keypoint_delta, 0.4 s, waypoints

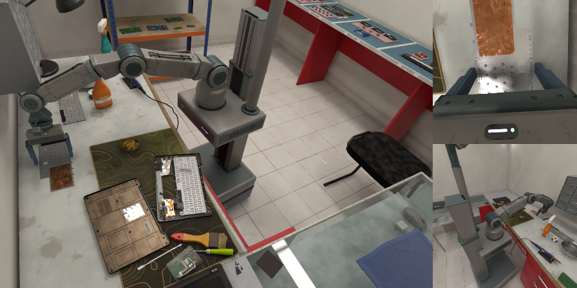R -523 836 690, 14 94 -31, -90 -1 -43, 108. Base. Camera 1615, 8 71 70, 99 -12 0

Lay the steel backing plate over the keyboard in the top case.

R500509501
